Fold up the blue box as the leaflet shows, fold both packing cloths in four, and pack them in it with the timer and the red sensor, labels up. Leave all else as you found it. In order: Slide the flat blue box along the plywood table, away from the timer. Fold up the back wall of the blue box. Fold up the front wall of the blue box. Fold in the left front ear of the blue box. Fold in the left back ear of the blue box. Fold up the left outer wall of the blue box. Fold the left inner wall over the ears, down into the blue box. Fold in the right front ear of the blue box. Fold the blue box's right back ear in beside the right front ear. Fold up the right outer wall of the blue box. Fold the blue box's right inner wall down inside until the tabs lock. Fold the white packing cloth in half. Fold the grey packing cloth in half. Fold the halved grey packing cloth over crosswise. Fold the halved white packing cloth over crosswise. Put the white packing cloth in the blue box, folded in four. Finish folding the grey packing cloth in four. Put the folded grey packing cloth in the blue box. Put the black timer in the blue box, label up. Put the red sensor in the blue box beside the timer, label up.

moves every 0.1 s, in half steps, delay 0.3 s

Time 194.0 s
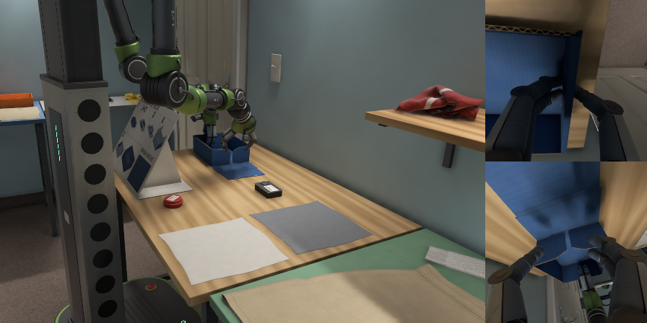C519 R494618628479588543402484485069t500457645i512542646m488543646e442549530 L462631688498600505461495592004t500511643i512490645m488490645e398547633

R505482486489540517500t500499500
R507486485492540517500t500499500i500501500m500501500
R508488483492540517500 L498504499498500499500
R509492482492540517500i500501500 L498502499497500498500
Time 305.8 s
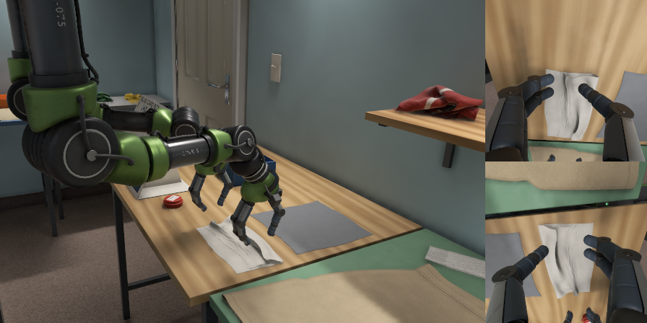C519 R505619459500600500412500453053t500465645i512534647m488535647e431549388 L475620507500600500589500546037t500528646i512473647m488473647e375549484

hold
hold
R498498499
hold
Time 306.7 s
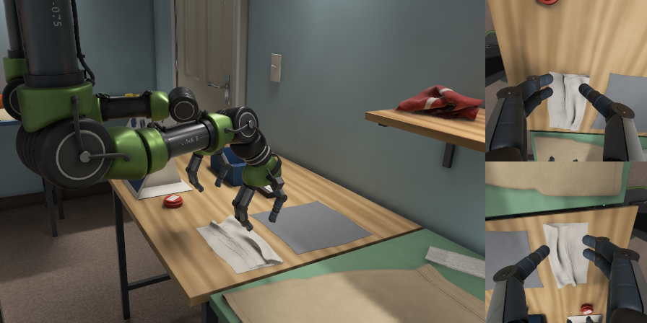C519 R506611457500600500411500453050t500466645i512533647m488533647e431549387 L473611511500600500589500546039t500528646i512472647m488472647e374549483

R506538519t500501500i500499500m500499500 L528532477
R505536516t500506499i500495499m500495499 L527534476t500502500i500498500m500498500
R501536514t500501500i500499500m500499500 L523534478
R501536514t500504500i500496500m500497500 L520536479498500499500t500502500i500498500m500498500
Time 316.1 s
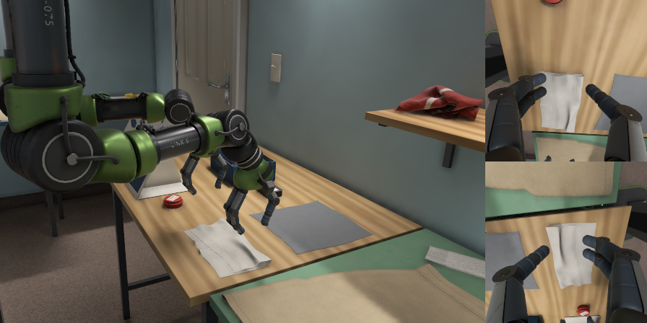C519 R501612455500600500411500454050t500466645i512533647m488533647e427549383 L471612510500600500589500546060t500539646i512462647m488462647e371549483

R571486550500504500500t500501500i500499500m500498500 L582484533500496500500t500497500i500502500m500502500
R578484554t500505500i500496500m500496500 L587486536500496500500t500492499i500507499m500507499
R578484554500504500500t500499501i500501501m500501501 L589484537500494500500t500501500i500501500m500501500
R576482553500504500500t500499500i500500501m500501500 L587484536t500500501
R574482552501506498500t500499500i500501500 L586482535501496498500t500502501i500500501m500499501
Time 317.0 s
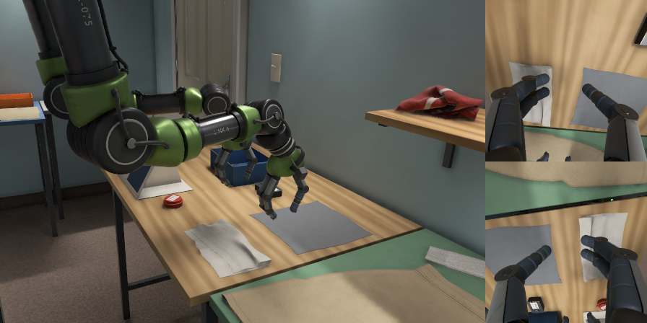C519 R523608470499600500409500458045t500468645i512530647m488530646e447547403 L496609520500600500587500550050t500534646i512467647m488467647e399547490

R576482553500504500500t500502501i500499500 L587482536t500499500i500502500m500502500
R576482553501504498500t500504499i500496499m500497499 L586482535500496500500t500496500i500503500m500503500
R576482553501506498500t500500501i500500501m500500501 L586482535501496498500t500499500
R574482552t500501500i500500501m500500501 L586482535501496498500t500496500i500503500m500503500
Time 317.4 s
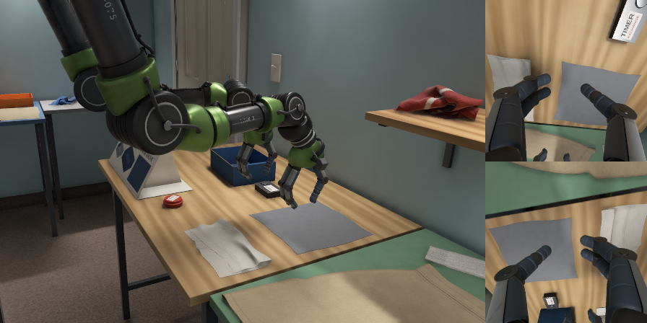C519 R536606479499600500408499460042t500470645i512528646m488529647e459541414 L511606526500600500585501552043t500530645i512470646m488470646e415542494

R569482549501504498500t500500501i500501500 L580482532501496498500t500501500i500501500m500501500
R548486533m500499500 L557486522
R524490518 L528492511501498498500i500499500
hold
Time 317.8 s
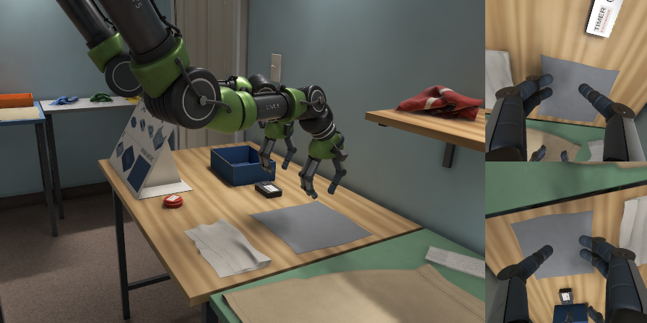C519 R549603488499600500407499462040t500471646i512528647m488529647e472531425 L526604532500600500584501554037t500527645i512473646m488473646e431532499

hold
R495496497
hold
R498504499 L498502499
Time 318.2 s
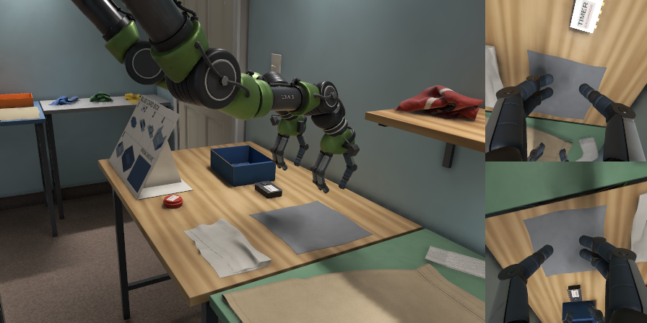C519 R554602492500600500407500463039t500471646i512528646m488528647e475528427 L532603534500600500583500555039t500529645i512472646m488473646e435529501

R500514500e508506507 L500512500e508508502
R498530499e506524506 L498530499e506526501
R498546499e506538506 L496548498e508540502
R496558498e508542507 L496558498e510544503
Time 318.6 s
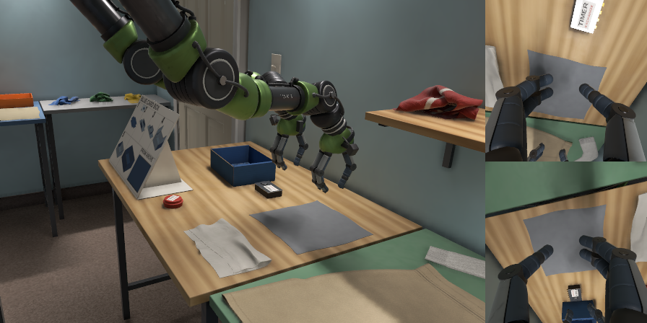C519 R554603491500600500407500463039t500471646i512528646m488528647e475528427 L532603534500600500583500555039t500529645i512472646m488473646e435529501

R498556499e508542507 L498556499e510542503
R498552499e506544506 L498550499e508544502
R499548497e504546505 L498546499e506546501
R497548496e504546505 L496548498e506546501
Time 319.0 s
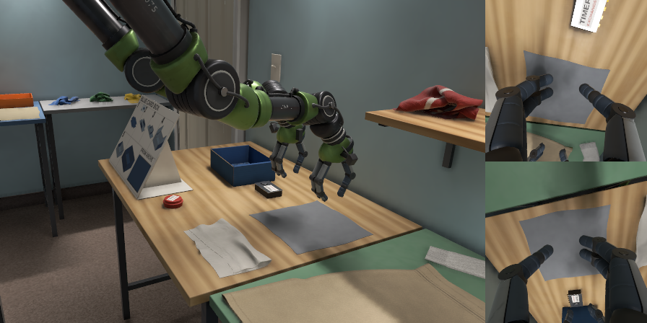C519 R554612492500600500407500463039t500471646i512528646m488528647e475536428 L531612534500600500583500555039t500529645i512472646m488473646e435537501

R497546496e504544505 L496546498e506544501
R496544498e504542505 L498546499e506544501
R498544499e506544506 L498546499e508544502
R498540499e504546505 L498540499e506546501
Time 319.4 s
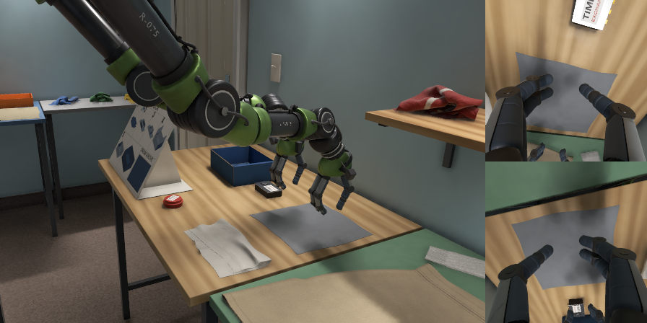C519 R554621491500600500407500463039t500471646i512528646m488528647e475544428 L531621534500600500583500555039t500529645i512472646m488473646e435545501

R498528499e503542504 L498528499e504542502
hold
hold
hold
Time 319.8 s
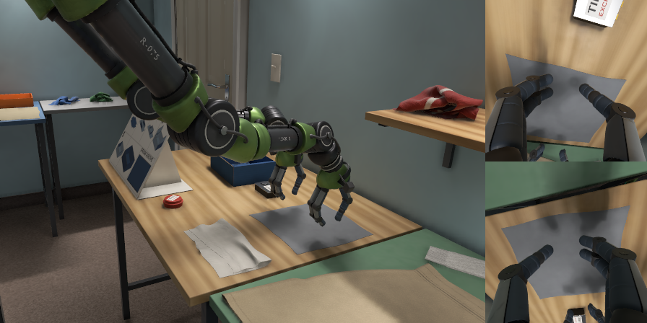C519 R554628491500600500407500463039t500471646i512528646m488528647e475553428 L532628534500600500583500555039t500529645i512472646m488473646e435553501

hold
hold
hold
R501506494 L502504496
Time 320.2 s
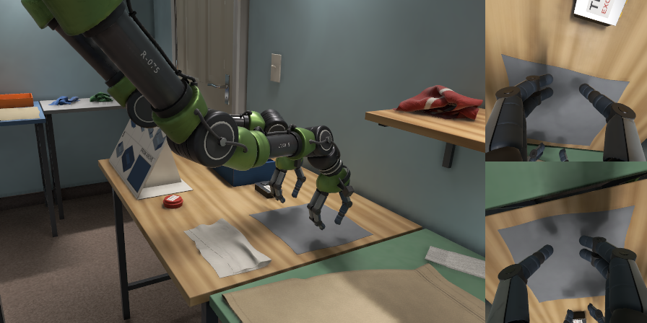C519 R554628491500600500407500463039t500471646i512528646m488528647e475554427 L532629534500600500583500555039t500529645i512472646m488473646e435555501

R502512488 L507510492
R504516484 L509514491500502500500
R505518482 L511516492
R506518485498498499500 L508518493
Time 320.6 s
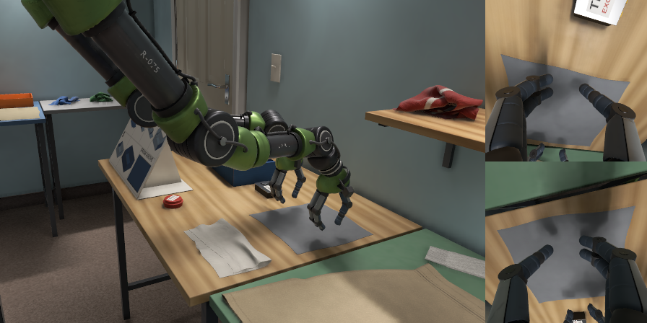C519 R555629491500600500407500463039t500471646i512528646m488528647e475554427 L532629534500600500583500555039t500529645i512472646m488473646e436554501

R504520488 L506520494
R502520492 L503518495
R499522493 L500518496500502500500
R498522495 L499520497
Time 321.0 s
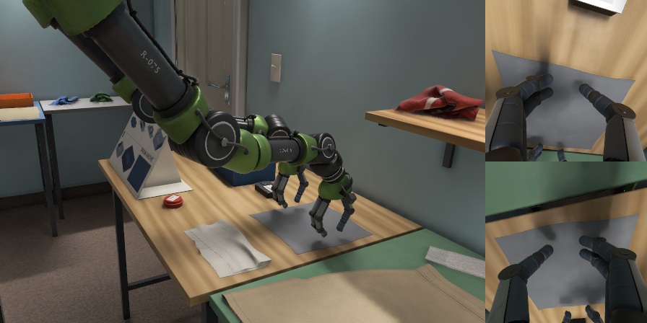C519 R556633489500600500407500462039t500471646i512528646m488528647e476554427 L534633533500600500584500554039t500529645i512472646m488473646e439552501

R497520496 L499518497
R499514497 L498512499
L496506498
hold
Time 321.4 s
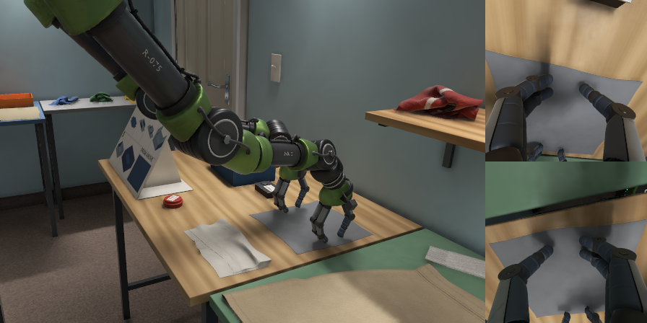C519 R556637488500600500407500462039t500471646i512528646m488528647e477553427 L535636532500600500584500554039t500529645i512472646m488473646e442549501

hold
Rt500500499 L498502499i500500501
Lm500499501
Rt500503499i500499500m500498499 Lt500497499i500502500m500502500
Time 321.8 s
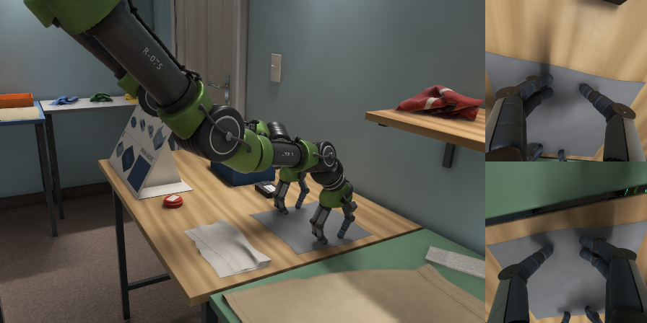C519 R556637488500600500407500462040t500472646i512528646m488528647e478552428 L535637532500600500584500554039t500529645i512472646m488473646e442548502

Rt500509498i500494499m500493499 Lt500489497i500508498m500508498
Rt500515496i500489498m500489498 Lt500482494i500514496m500514496
Rt500501500i500499500m500499500 Lt500483495i500514497m500514497
Rt500504500i500496500m500496500 Lt500503502i500499501m500499501
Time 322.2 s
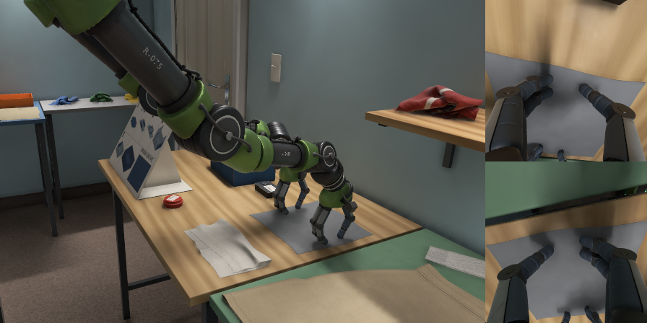C519 R556637488500600500407500462035t500475645i512527646m488526646e478552428 L535637532500600500584501554033t500525644i512474646m488475646e443548502

Rt500491503i500504502m500505502 Lt500514505i500490503m500490503
Ri500505502m500505502 Li500487504m500489503
Rt500491502m500506502 Li500489503m500491502
Rt500493501i500505502m500506501 Lt500504501i500492502m500493501
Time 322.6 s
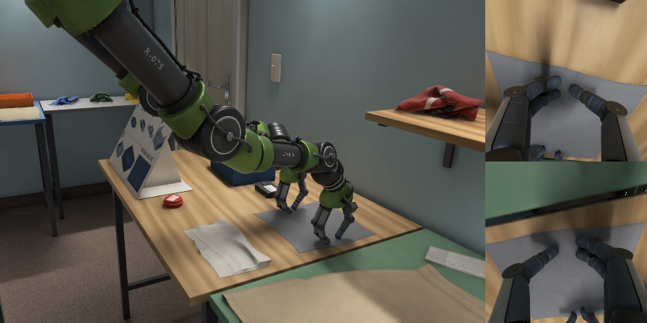C519 R556637488500600500407500462025t500480644i512522645m488522646e478552428 L535637532500600500584500554020t500519643i512481645m488482645e443548502

Rt500493501i500506502 Lt500504501i500492502m500494501
R498498499t500493501m500506501 L498498499i500493502
Rt500495501i500507502 Lm500497501
hold
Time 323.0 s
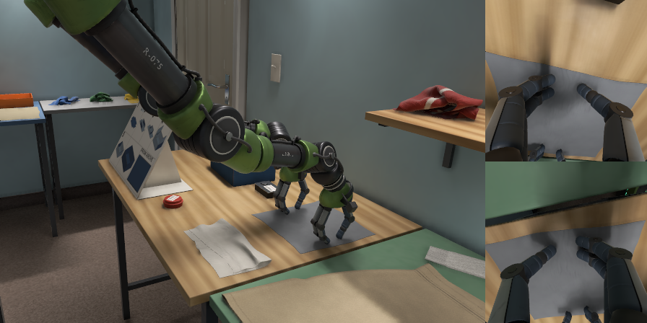C519 R556637488500600500407500462033t500474645i512523646m488525646e478552428 L535637532500600500584500554034t500525645i512475646m488474646e443548502

Rt500502500 Lt500499500m500502500
Rm500498500 Lt500499500m500503500
R496502498t500503499i500504500 Li500498501
R496504498m500497499 L494504499i500498500
R496506498t500504500i500498500m500496500 L496506500i500500499m500501500
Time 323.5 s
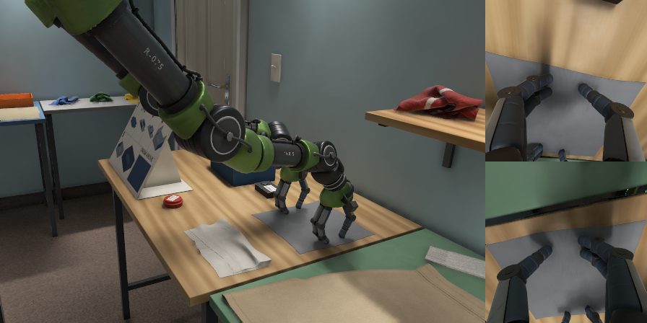C519 R557637488500600500407500462039t500471646i512526647m488528647e478552428 L535637532500600500584500554037t500527646i512472647m488473647e443548502

R496506498t500506499i500495499m500495499 L496506500t500495499i500505499m500505499
Rt500503500i500496500m500496500 Lt500496500
Rt500503500i500495500m500496500 Lt500496500i500505500
Rt500505498i500496499m500496499 Lt500496500i500504500m500505500
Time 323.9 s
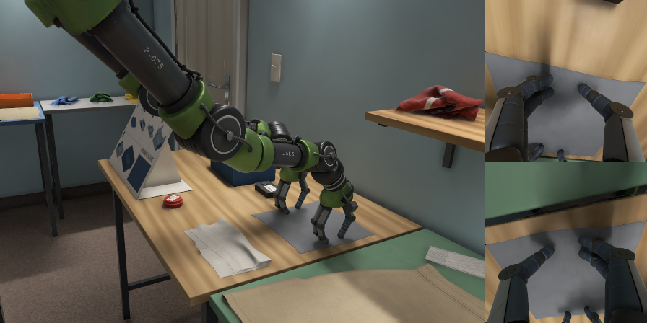C519 R557637488500600500407500462034t500474645i512526647m488526647e478552428 L535637532500600500584500554036t500526646i512472647m488474647e443547502

Rt500515495i500489497m500488497 Lt500496500i500504500
Rt500523490i500484494m500482494 Lt500495500i500504500m500504500
Rt500519491i500485495m500484494 Li500504500m500504500
Rt500513495i500489497m500488496 Lt500495500i500504500m500504500
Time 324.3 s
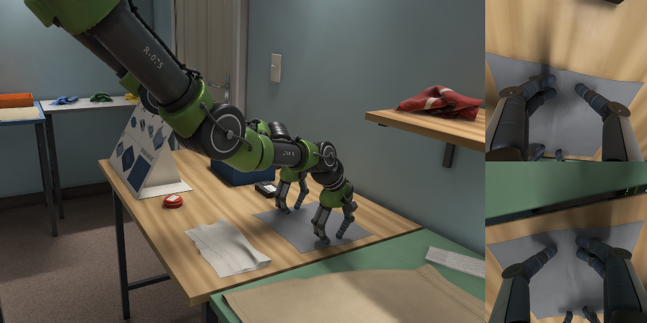C519 R556637488500600500407500462024t500480644i512521645m488521646e479551428 L535637532500600500584500554026t500521645i512477646m488479646e443547502

Ri500491498m500490497 Lm500504500
R497500496i500491497 Lt500495500i500508501m500504501
Rt500511495i500489496m500489496 Lt500496500i500503501m500504501
Rm500489496 L494506499499500502500t500495500i500504500m500505500
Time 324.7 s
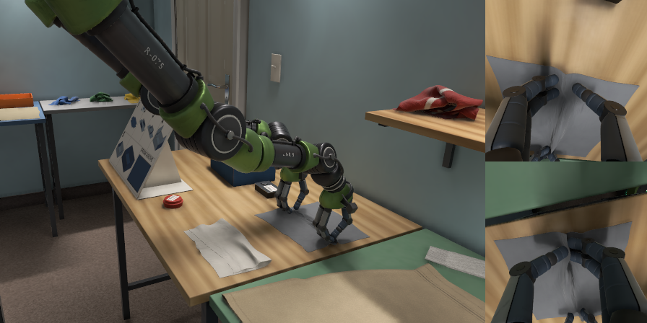C519 R556638488500600500408500462000t500495639i512510643m488510643e478552428 L535637532500600500584500554016t500516645i512482646m488484646e443547502

Rm500488496 Lt500495500i500505500m500505500
Rt500512495i500489496 Lt500495500m500505500
L494506499t500495500i500504500m500505500
Rt500513494i500488496m500488495 Lt500494500i500505500m500506500
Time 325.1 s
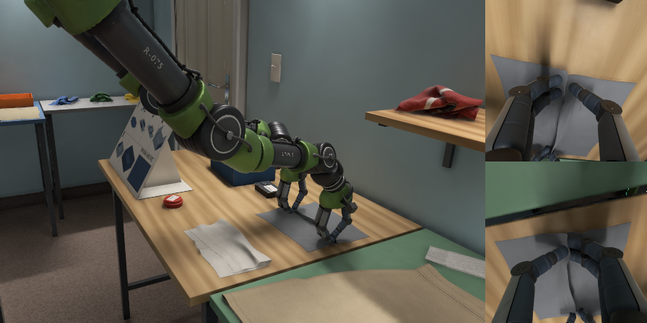C519 R556638488500600500408500462000t500495640i512510643m488509644e478552428 L535637532500600500584500554007t500512646i512487646m488488647e444547502

Rm500487494 Lt500494499i500505500m500506499
Ri500487495 Lt500497499i500505500m500502499
Rt500513493 Lt500498499i500507499
Lt500490496i500507497m500507497
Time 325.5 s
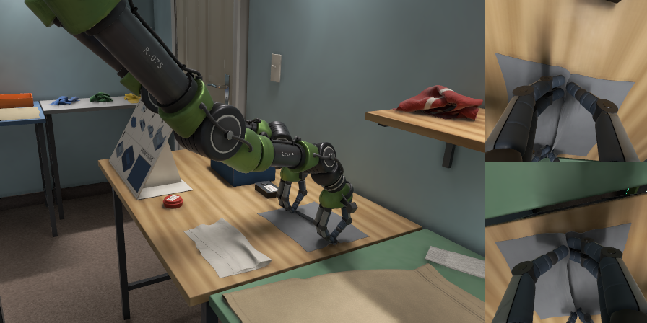C519 R556638488500600500408500462000t500495641i512510644m488509644e478552428 L536637532500600499584500554001t500508647i512490647m488491648e444547502

Lt500481491i500513494m500515494
Lt500474484i500518490m500521490
Lt500474484i500519490
hold
hold
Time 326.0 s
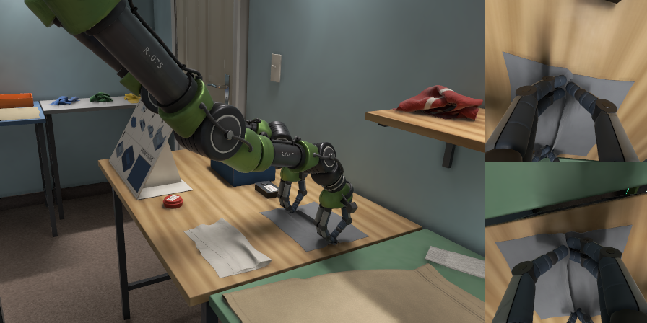C519 R556638488500600500407500462000t500495641i512509644m488509644e478552428 L535637532500600500584500554000t500507646i512492647m488492647e444547502

L494504499
L494502499
hold
hold
L494502499t500475485
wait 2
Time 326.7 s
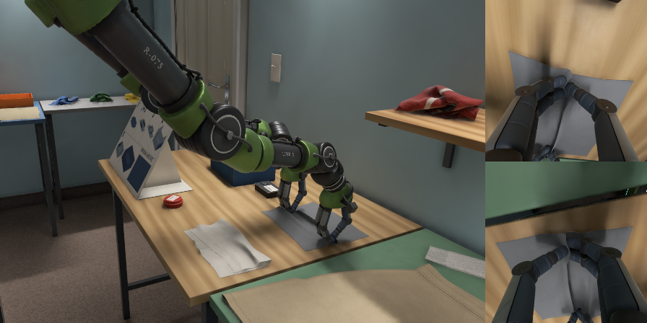C519 R556638488500600500407500462000t500495641i512509644m488509644e478552428 L535637532500600499584501554000t500507646i512492647m488492647e444547502

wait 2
R496484498 L494484499
R495464497 L490464497501500498500
R491448495502498501500 L489448494
R489442494t500513494i500488495m500488495 L486444492t500483490
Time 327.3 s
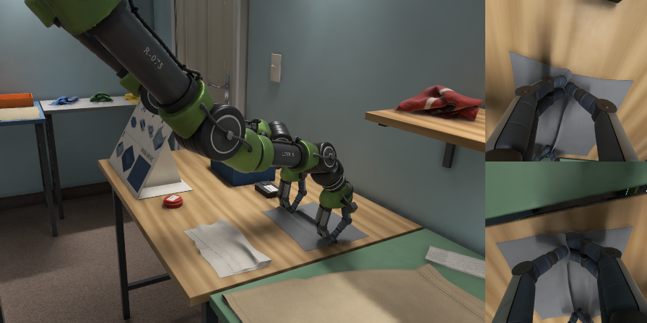C519 R556637488500600500407500462000t500495641i512509644m488509644e478552428 L535636532499600499584501554000t500503644i512496645m488493647e443548502

R489458494 L489458494i500514493
R495476497500500500500t500513493
Ri500487494m500487494 L496492498
Rt500514492
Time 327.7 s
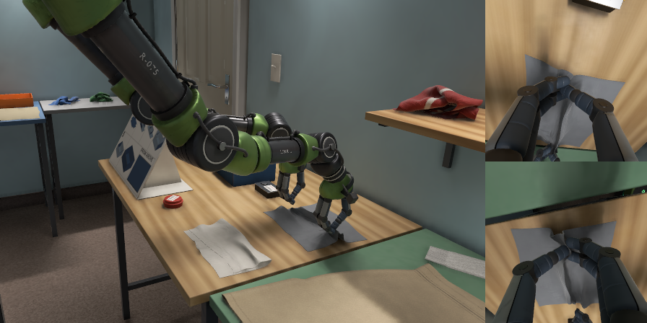C519 R555629487500600501408500461000t500496641i512508644m488508644e474556425 L533628531501600500584500554000t500499642i512497645m488497645e436554500

hold
Lt500486492i500512494m500513493
Lt500493496i500507497m500508496
Lt500499499i500502499m500503498
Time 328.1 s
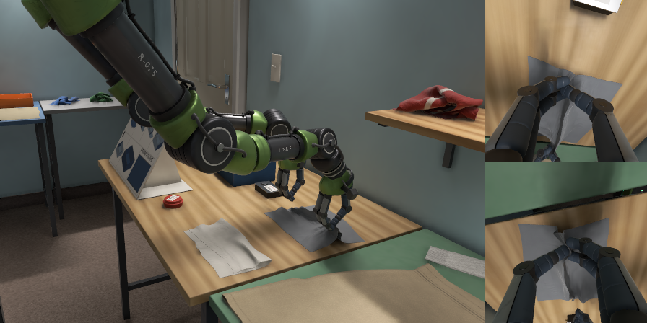C519 R555628487500600500408500462000t500496641i512508644m488508644e474556425 L534628531500600500584500554000t500499642i512497645m488497645e436554500

Lt500504501i500497501m500498500
Lt500503501m500499500
Li500498501m500499500
L498496499t500502501
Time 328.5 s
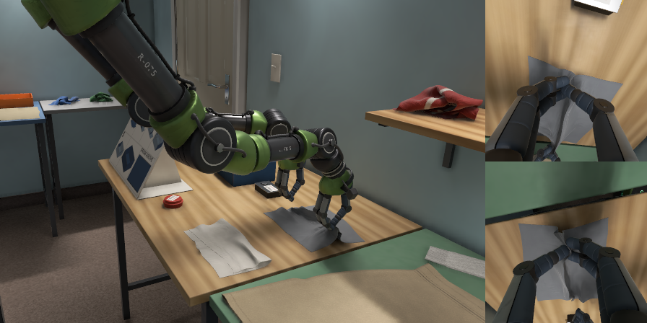C519 R555628487500600500408500461000t500496641i512508644m488508644e474556425 L533627531500600500584500554000t500501643i512495645m488495646e436554500

hold
hold
hold
L503498499t500502501i500499500
L508496498500502500500t500506501i500497500m500497500
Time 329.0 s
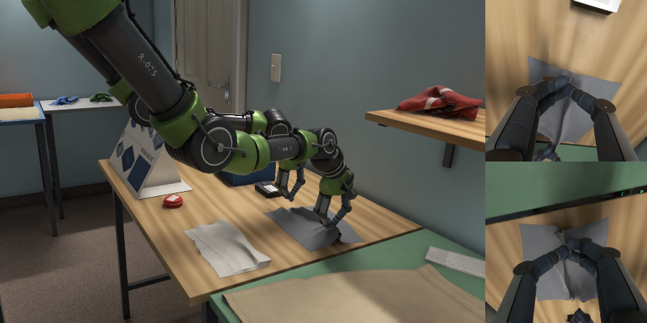C519 R555628487500600500408500462000t500496641i512508644m488508644e474556425 L533627531500600500584500554000t500503643i512494646m488494646e436554500

L511496497t500512502i500492501m500492501
L512494495t500509501i500494501m500494501
L512496495500502500500t500511501i500491501m500491501
L512494495t500505500i500495500m500495500
L511494497500504500500t500507500i500493500m500493500
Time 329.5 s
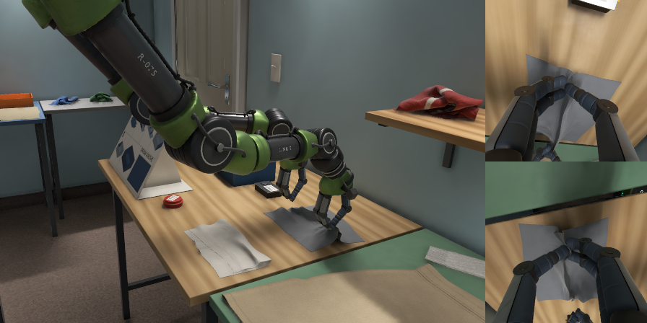C519 R555628487500600500408500462000t500496641i512508644m488508644e474556425 L535627531500600500585500553004t500511645i512489646m488490646e438553500

L511496497t500504500i500496500
L511494497t500506501i500495500m500494500
L512494495500502500500i500496500
hold
